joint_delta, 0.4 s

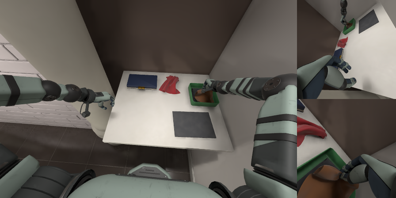R joints 111 24 5 73 -6 8 -24, 667 -337 77, 18 0 -98, 98 -2 18, 0, tips 12 32 105, 19 41 105, 5 43 106, -8 36 47. L joints 152 47 0 125 4 -6 -77, 431 246 153, 0 0 -100, -69 72 0, 24, tips 13 -21 104, 20 -58 106, 5 -58 106, -8 -33 56. Torso joints 787. Base. Head 5 54. Camera 128 6 670, 58 5 -81, 8 -100 0

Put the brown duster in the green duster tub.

R476495507468496496505501t505533481i496486492m499484490r500499501 L500500500500500500500499t500501500i500499499m500500500r500500500 B500500500
